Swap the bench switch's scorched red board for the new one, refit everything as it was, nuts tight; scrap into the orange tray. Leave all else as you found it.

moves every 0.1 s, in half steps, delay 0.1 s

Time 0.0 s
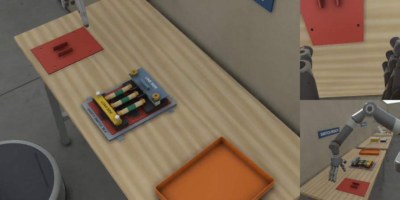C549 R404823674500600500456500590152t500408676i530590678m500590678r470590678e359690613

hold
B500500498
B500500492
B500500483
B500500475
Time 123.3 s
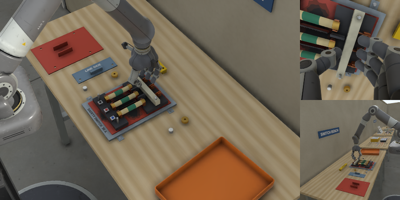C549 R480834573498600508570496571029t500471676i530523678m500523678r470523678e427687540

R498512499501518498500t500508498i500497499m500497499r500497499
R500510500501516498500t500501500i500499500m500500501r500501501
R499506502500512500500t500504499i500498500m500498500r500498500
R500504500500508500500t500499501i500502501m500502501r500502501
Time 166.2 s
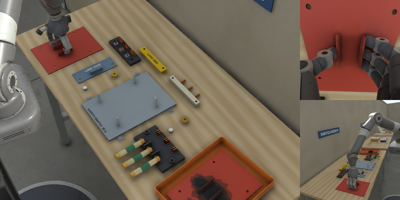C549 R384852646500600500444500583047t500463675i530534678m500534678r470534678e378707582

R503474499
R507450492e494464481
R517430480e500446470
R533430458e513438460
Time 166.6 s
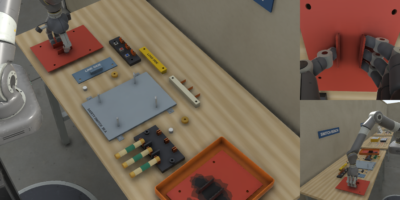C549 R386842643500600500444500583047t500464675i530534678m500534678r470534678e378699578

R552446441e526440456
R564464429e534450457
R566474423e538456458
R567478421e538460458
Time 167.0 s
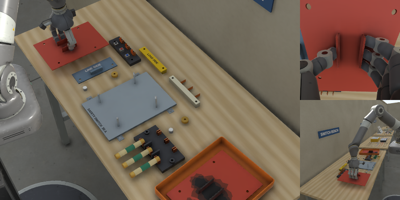C549 R399834629500600500444500583047t500464675i530534678m500534678r470534678e385687568

R566478423e536464457
R567478421e534466457
R567478421e532468454
R566478423e532472454
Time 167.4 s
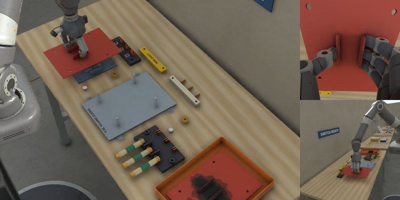C549 R414829612500600500444500583047t500464675i530534678m500534678r470534678e394679558

R566478423e532476454
R566478423e531476451
R567478421e529478451
R567478421e527480452
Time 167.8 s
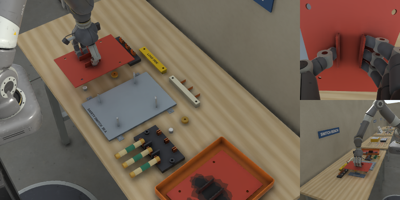C549 R427825597500600500444500583047t500464675i530534678m500534678r470534678e401674546

R566480423e525482451
R566480423e525484451
R567478421e522484453
R567478421e520486452
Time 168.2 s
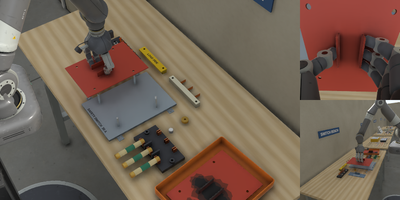C549 R444821577500600500444500583047t500464675i530534678m500534678r470534678e407670535

R566482423e521490456
R562492430e525498464
R553508438e529506476
R536534455
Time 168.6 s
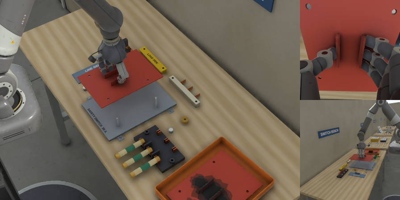C549 R456819563500600500444500583047t500464675i530534678m500534678r470534678e413669527

R524550474
R510546489
R503528499
R497510501
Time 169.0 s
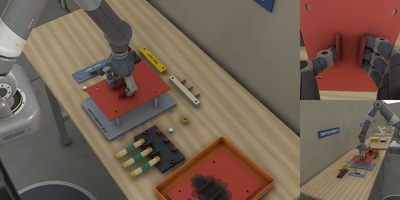C549 R461829558500600500444500583047t500464675i530534678m500534678r470534678e421675529

R498500499
R500498500
hold
hold
R500500500503500499500
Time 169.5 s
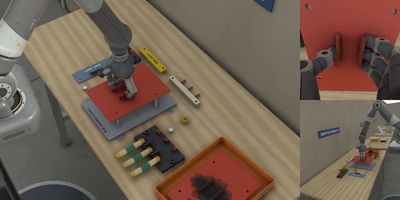C549 R461830558500600500444500583047t500464675i530534678m500534678r470534678e421675530

R500504500504500499500
R500506500
R500508500
R497508501
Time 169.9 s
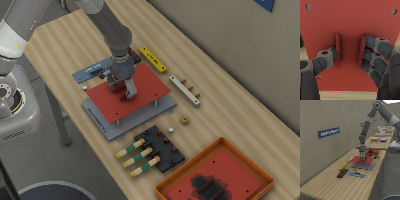C549 R461832558500600502444499583047t500464675i530534678m500534678r470534678e422676529

R498508499
R501508498
R500508500
R500506500
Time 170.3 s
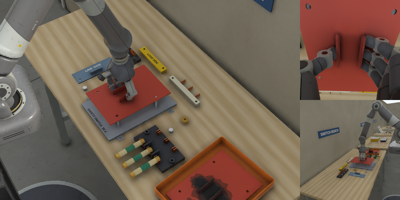C549 R461834558500600502444499583047t500464675i530534678m500534678r470534678e424678530

R500508500
R500508500
R498508499
R498506499
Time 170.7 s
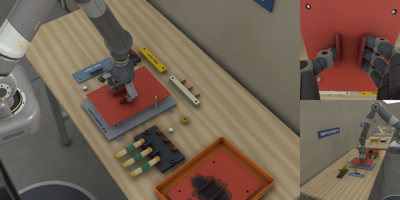C549 R461837558500600502444499583047t500464675i530534678m500534678r470534678e425679531

R498508499
R500508500
R500508500
R500508500
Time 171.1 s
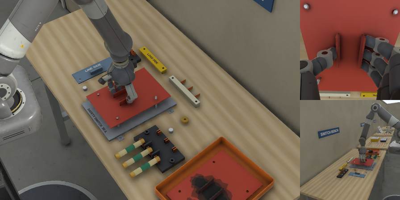C549 R461839558500600502444499583047t500463675i530534678m500534678r470534678e427681532

R500508500
R500506500
R499508497
R499508497
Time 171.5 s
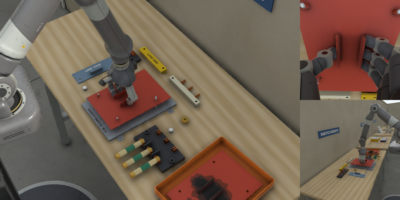C549 R461841558500600502444499583047t500464675i530534678m500534678r470534678e428682533

R500508500
R500508500
R500508500
R500506500
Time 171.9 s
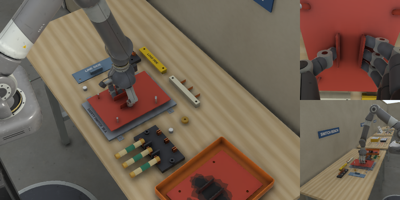C549 R461844558500600502444499583047t500464675i530534678m500534678r470534678e429684534

R500506500
R498508499
R500508500
R500508500
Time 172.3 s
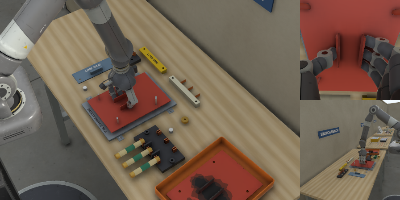C549 R460847558500600502444499583047t500464675i530534678m500534678r470534678e431686534

R501508498
R501508498
R500506500
hold
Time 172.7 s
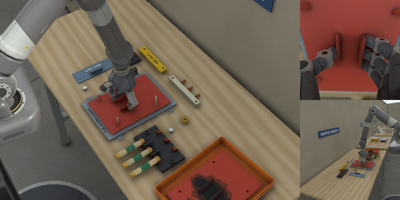C549 R461849558500600502444499583047t500464675i530534678m500534678r470534678e432688535

hold
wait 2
R500500500t500521494i500488497m500488497r500488497
Rt500499500i500499500m500499500r500499500
R500498500t500499500i500501500m500501500r500501500
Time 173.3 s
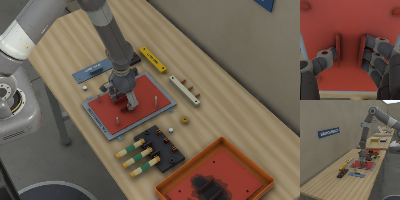C549 R460849558500600502444499583049t500462675i530534678m500534678r470534678e432688535

Rt500498500i500503500m500503500r500503500
R499498497t500498500i500504500m500504500r500504500
Rt500493500i500509500m500509500r500509500
Rt500492500
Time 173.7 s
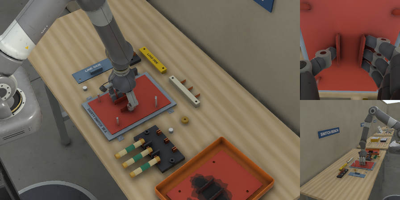C549 R460849558500600502444499583060t500458675i530541678m500541678r470541678e432687535

Rt500494500
Ri500502500m500502500
R500498500
R500488500
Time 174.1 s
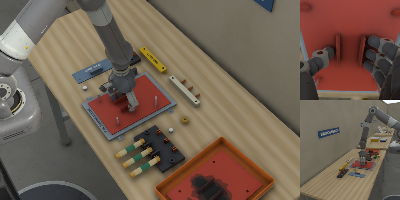C549 R460848558500600502444499583067t500454675i530544678m500544678r470544678e432687535

R500476500
R499454504
R499436510500496500500t500498501i500502500m500502500r500502500
R497434527500484500500
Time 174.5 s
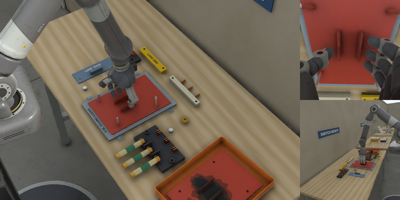C549 R460839559501600502443499582068t500453675i530544678m500544678r470545678e426680532

R497446546499474502500e468476500
R498466569499464502500t500499500
R498484588499454502500
R495492595499448502500
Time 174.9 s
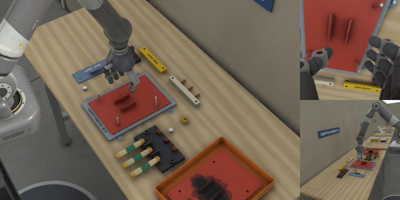C549 R459830576499600502420498559071t500451676i530546678m500546678r470546678e422678534

R496494598500444500500
R496492600500444500500
R493492601502446501500
R493492601502446501500
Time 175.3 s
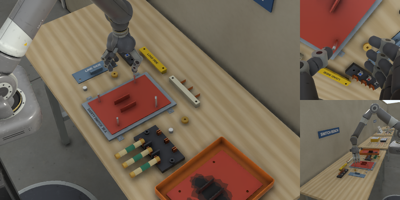C549 R458829596498600501403498525071t500451676i530546678m500546678r470546678e424685541

R496492600500446500500
R496494600500446500500e506542544
R493494601501446503500e504546546
R494492599502446501500e504550546
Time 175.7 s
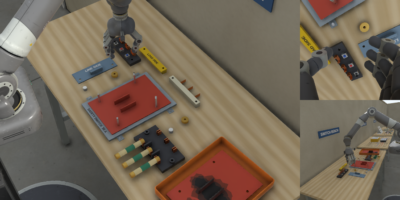C549 R457827618496600499401496483071t500451676i530546678m500546678r470546678e426694551

R495494595500448500500
R495506583500454500500
R498524569500464500500
R500542544503476499500
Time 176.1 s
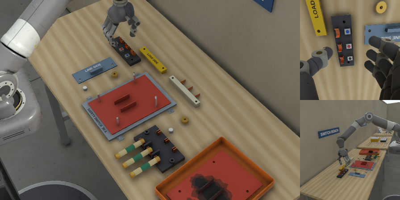C549 R456829637496600497413495450071t500451676i530546678m500546678r470546678e426708561

R498554525503486499500
R499546510503494499500
R501532503
R502514501
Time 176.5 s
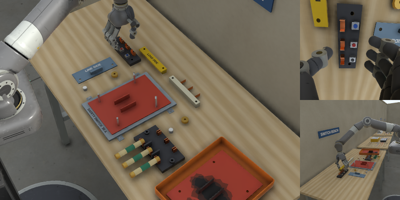C549 R456839641497600498417496444071t500451676i530546678m500546678r470546678e427716565

R501504498500500500500
hold
hold
R498508499
R500518500
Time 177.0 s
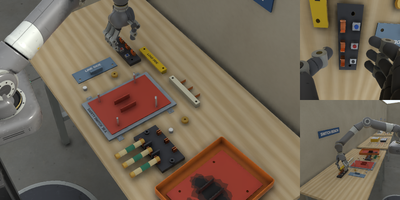C549 R456839640497600498417496444071t500451676i530546678m500546678r470546678e427717565

R500534500
R500544500
R500544500
R500532500
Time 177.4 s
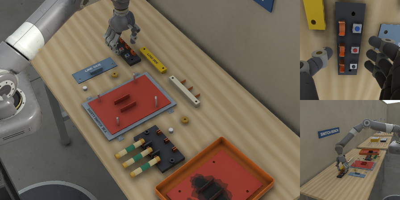C549 R456848641497600498417496444071t500451676i530546678m500546678r470546678e428723567

R500524500
R500518500t500504500i500496500m500496500r500496500
Rt500512500i500488500m500488500r500488500
R501504498t500512500m500488500r500488500
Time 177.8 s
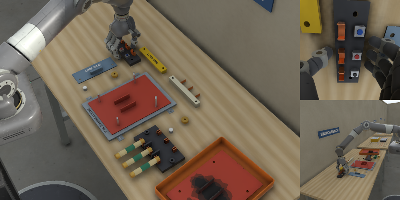C549 R456852641497600498417497444065t500454676i530542678m500542678r470542678e429725567

Rt500512500i500488500m500488500r500488500
R499506497t500501500i500501500m500499500r500499500
Rt500513497i500496499m500495499r500495499
Rt500526492i500489497m500489497r500489497
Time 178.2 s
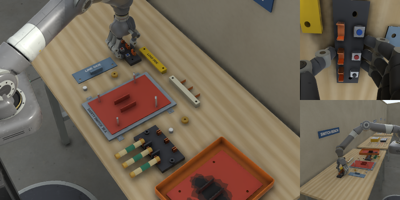C549 R456852641498600498417497444054t500459676i530536678m500536678r470536678e429725567

Rt500536487i500482495m500483495r500482495
Rt500534488i500483496m500483495
Rt500535488i500481496m500481495r500481495
hold
R497502497
R497492497
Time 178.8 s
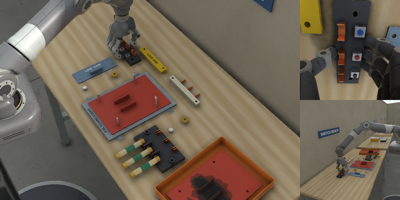C549 R456852641497600498417497444051t500461675i530535678m500535678r470535678e429725567

R497474497
R500444494
R499424485
R495422458
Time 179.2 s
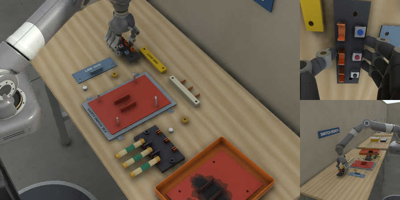C549 R455842639497600498417497444051t500461675i530535678m500535678r470535678e428717564

R491436432
R490456412
R488472399
R487480394
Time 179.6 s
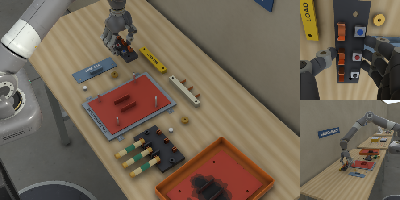C549 R453832618497600498417497444051t500461675i530535678m500535678r470535678e429698552

R487480394
R487480394
R487480394
R487482396e484450446
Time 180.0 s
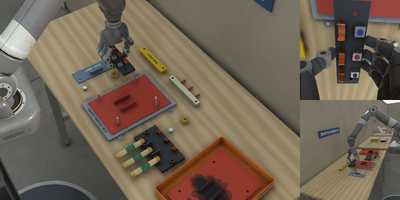C549 R450828597497600499417497444051t500461675i530535678m500535678r470535678e427685537

R487482396
R487480396
R487480396
R487480394
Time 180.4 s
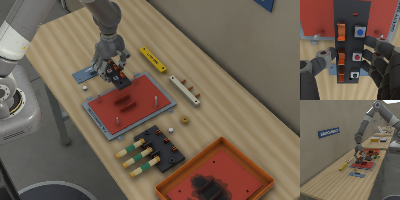C549 R447824571497600499417497444051t500461675i530535678m500535678r470535678e423674524

R488484397e485468434
R488494403e493478439
R489508414e503490446
R493534439e521510475
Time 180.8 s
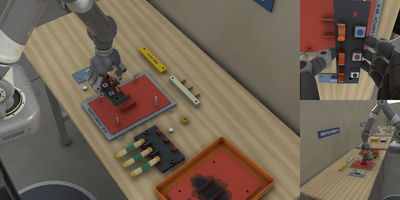C549 R445823552497600498417497444051t500461675i530535678m500535678r470535678e421669511

R496552463e532524506
R499548485
R499532496
R500514500
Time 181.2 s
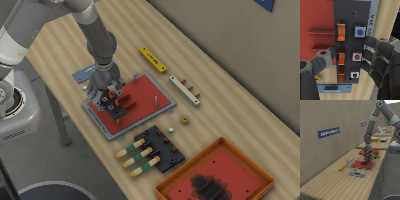C549 R445834547497600498417496444051t500461675i530535678m500535678r470535678e427674513

hold
hold
hold
hold
R500502500498498499500
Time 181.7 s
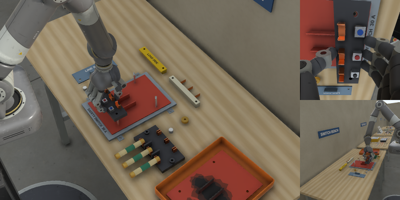C549 R445834547497600498417496444051t500461675i530535678m500535678r470535678e428675514

R500506500
R500508500
R500508500
R500508500
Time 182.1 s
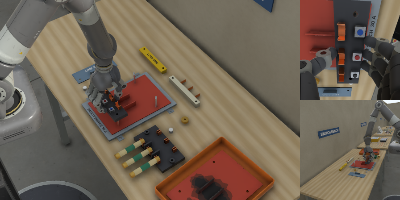C549 R445836547497600497418496444051t500461675i530535678m500535678r470535678e429676516

R500508500
R498508499
R500510500
R500510500
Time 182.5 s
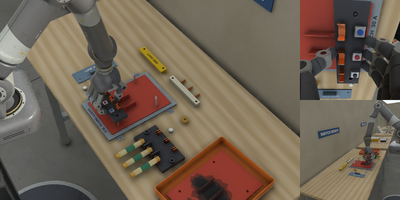C549 R445838547497600497417496444051t500461675i530535678m500535678r470535678e430677517

R500508500
R500508500
R500508500
R500508500
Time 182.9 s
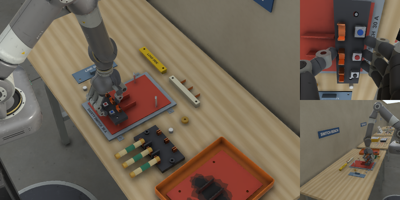C549 R445841547497600497417496444051t500461675i530536678m500535678r470535678e431679519

R500508500
R500508500
R500508500
R500508500
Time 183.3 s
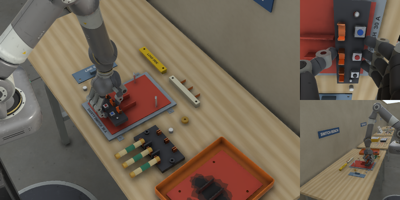C549 R445843547497600497417496444051t500461675i530536678m500535678r470535678e432681520

R500510500
R500510500
R500508500
R500508500t500534489i500481495
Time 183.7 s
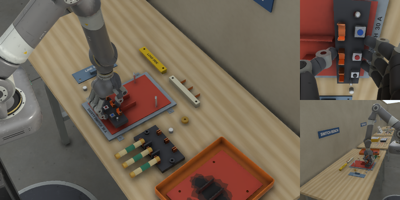C549 R445846547497600497417496444051t500461675i530536678m500535678r470535678e433682522

R500508500
R500508500
R501508498
R501508498
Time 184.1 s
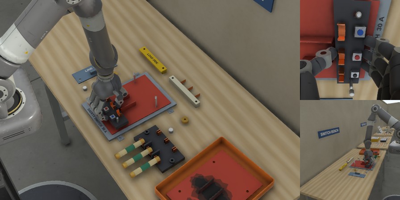C549 R445848547497600497417496444051t500461675i530536678m500535678r470535678e434684524

R500506500
hold
hold
Rt500518496i500490498m500490498r500490498
